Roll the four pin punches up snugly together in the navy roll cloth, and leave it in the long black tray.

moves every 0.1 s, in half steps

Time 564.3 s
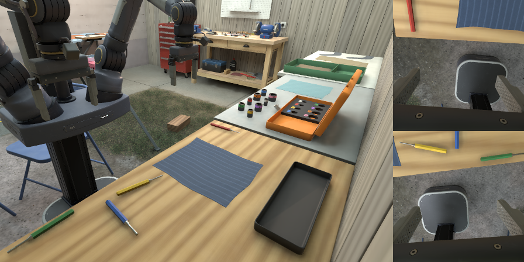C528 R423560386500600500437500422110e352480412 L489565471500600500437500423110e440480527

R499498502 L499498502
B503502500
B511506500
B522511500
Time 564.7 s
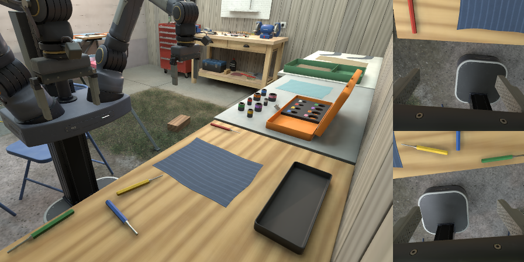C528 R425559385500600500437500422110e354480411 L492564471500600500437500423110e442480527

R503502500 B532516500
B541521500
B548525500
L499500502 B554528500
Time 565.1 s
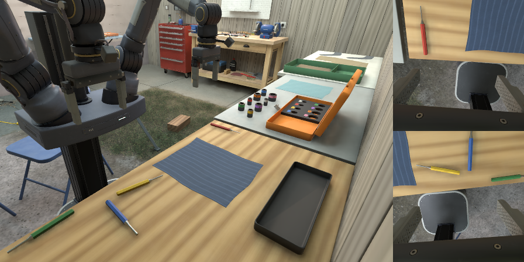C528 R446560381500600500437500422110e372480407 L512565466500600500437500423110e461480523

B558530500
B558530501
B556529501
B552527500
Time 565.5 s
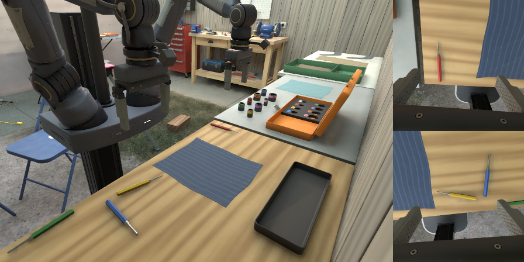C528 R474560375500600500437500422110e399480402 L540565461500600500437500422110e488480517

B547524500
B541520500
B531516500
B521511500
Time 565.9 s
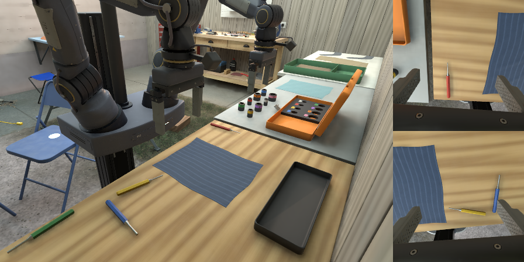C528 R492560371499600500437500422110e419480398 L558565457500600500437500422110e507480513

B510505500
hold
hold
hold
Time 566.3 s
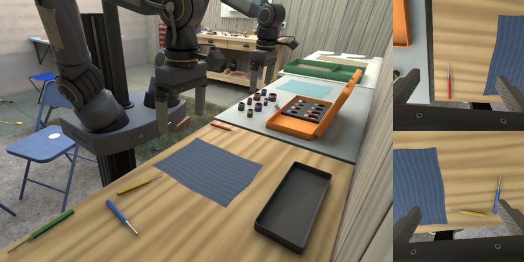C528 R492560371500600500437500422110e421480397 L559565457500600500437500422110e510480513

hold
hold
hold
hold
R487504498500506500460 L490510510500500500460
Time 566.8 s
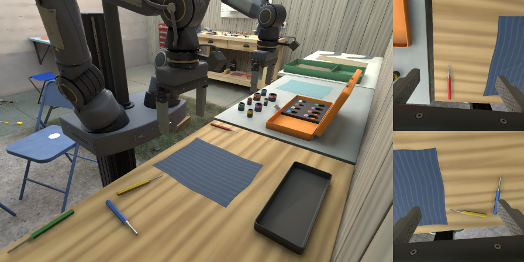C528 R493560371500600500437500422110e422480397 L559565457500600500437500422110e510480512

R472512495500514500460 L482522519500498500460
R453522491500524500460 L467538533500496500460
R436532486500532500500 L457554543
R423540484500540500460 L449566552500496500460
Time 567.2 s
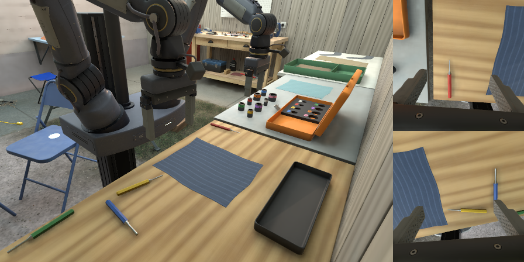C528 R484565369500600500425500434093e416479398 L553573463500600500438500421083e508479516

R415544481500546500460 L443570555500496500460
R411546481500546500460 L441574559500496500463
R411546481500546500462 L441574559500496500500
R409546480500548500500 L443574560500494500500
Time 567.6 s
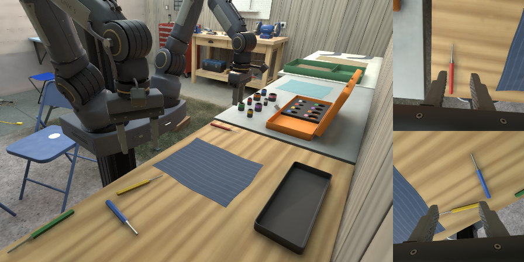C528 R466575365500600501407500462051e407478400 L541589475500600500441500419032e505478520

R409546480500548500500 L444574558
R411546481499546502500 L450572550500496500500
R411546481499548502500 L458570541
R413546480498546499500 L478554524500498500500
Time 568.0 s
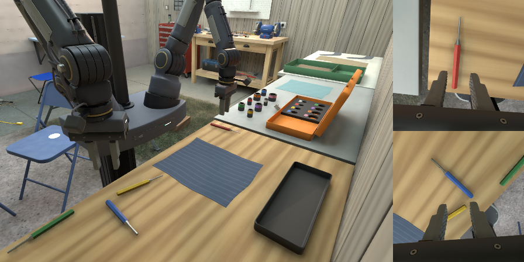C528 R447585360500600500400500497032e402477402 L531605486500600500443500418032e508479519

R411546481498548499500 L491540509
R412544482500546500500 L497520500
R408546481500548500500
R408546481499546502500 L499498502
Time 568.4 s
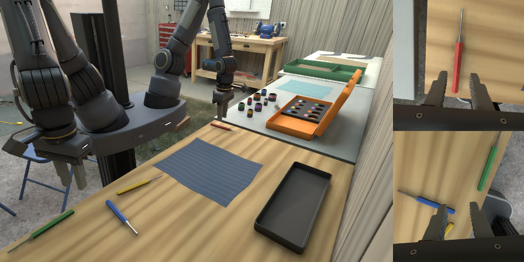C528 R428595356501600500405501532032e400478400 L530611486500600500444500417032e512481515

R412548482499546502500
R427548485500538500500
R445548488500528500500
R469542492499516502500
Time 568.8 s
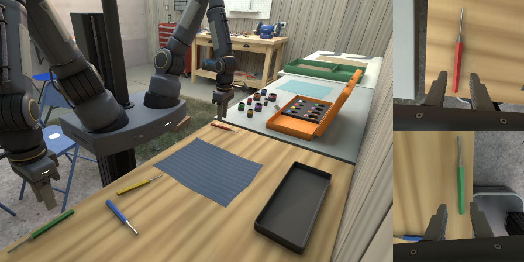C528 R413604352500600500417500556032e402481393 L530611487500600500444500417032e512481515

R488532499
R499516502
R500504503
hold
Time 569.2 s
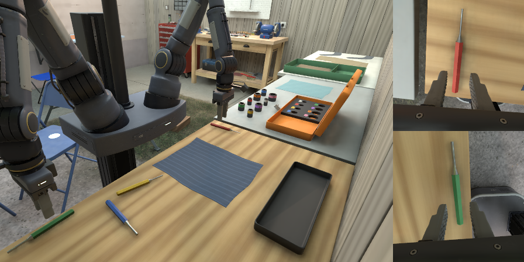C528 R411611352499600500420500560032e404483389 L530610486500600500444500417032e512481515

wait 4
R499498502
hold
hold
R499506502
R499516502
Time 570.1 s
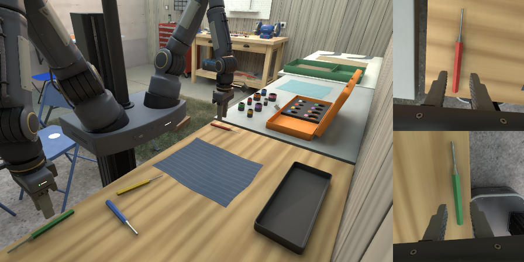C528 R411611352499600500420500559032e404484389 L530610487500600500444500417032e512481515

R500530503501500498500
R500536503
R499530502
R499522502
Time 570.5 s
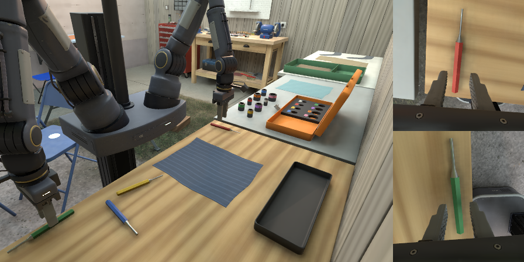C528 R411618352500600500419500559032e406487383 L530610486500600500444500417032e512481515

L499498504
R499502502
hold
hold
R499500502
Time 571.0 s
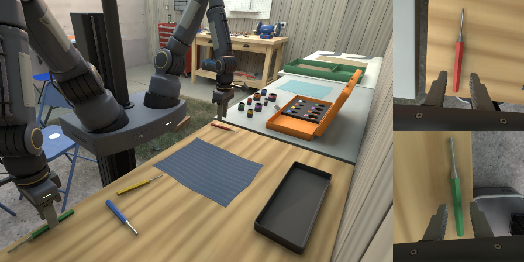C528 R411619352500600500420500559032e406488382 L530610487500600500444500417032e512481515

R499502502
R499506502
R499510502
R500510500
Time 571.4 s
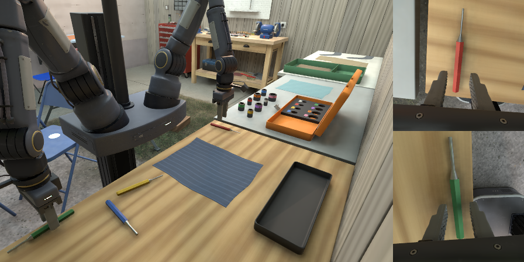C528 R411621352500600500420500559032e407489381 L530610487500600500444500417032e512481515

R500510500498500499500
R499510502
R499510502
R500508500
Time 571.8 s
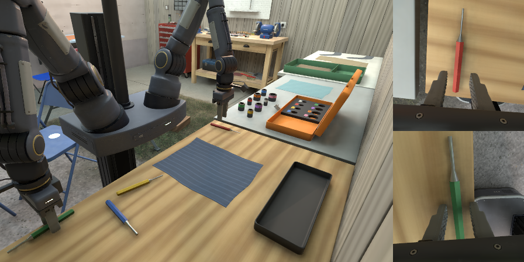C528 R411623352501600500420500559032e407491379 L530610487500600500444500417032e512481515

R502510501
R499498502
hold
hold
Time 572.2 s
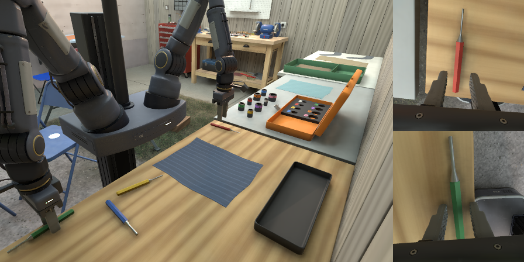C528 R411623352500600500420500559032e407491379 L530610487500600500444500417032e512481515

hold
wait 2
R502496501
R502494501500500500478
hold
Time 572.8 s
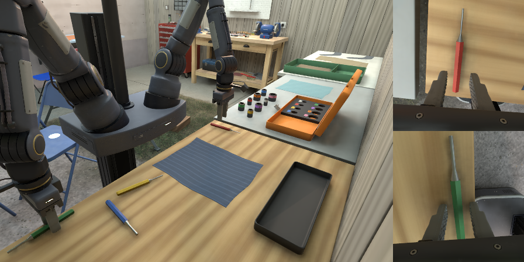C528 R411623352501600500420500559032e407491379 L530610487500600500444500417032e512481515

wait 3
R499498502500500500495
hold
hold
R499496502
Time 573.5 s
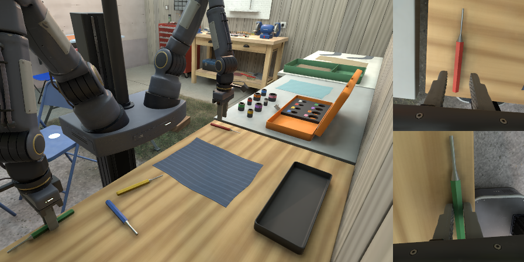C528 R411623352500600500420500559014e407491379 L530610487500600500444500417032e512481515

R499484502
R500466503
R509442509500492500500
R521428515500480500500
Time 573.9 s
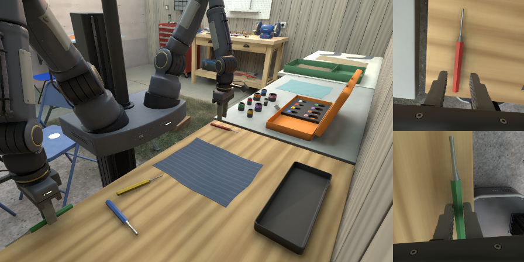C528 R411618352500600500419500559014e406486385 L530610487500600500444500417032e512481515

R546448528500460500500
R569476541500440500500
R580492547500430500500
R580496550500426500500
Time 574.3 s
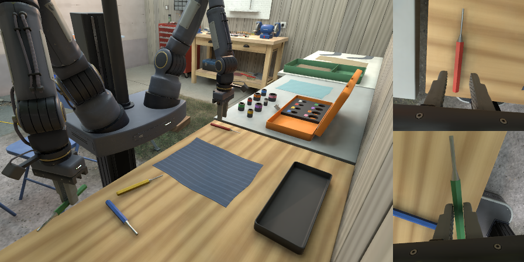C528 R425609360500600500402500522014e406481393 L530610487500600500444500417032e512481515

R579498551500426500500
R580498550500430500500
R583498549500428500500
R580498550500428500500
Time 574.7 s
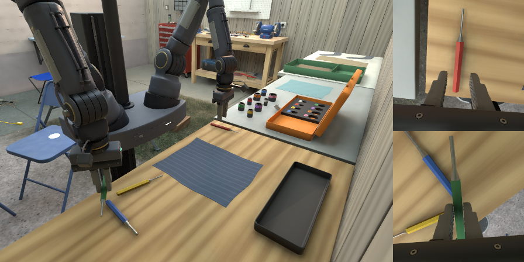C528 R443609370500600500405500467014e412481393 L530610487500600500444500417032e512481515

R578498548500430500500
R578498548501430498500
R578498546501430498500
R580498547500428500500
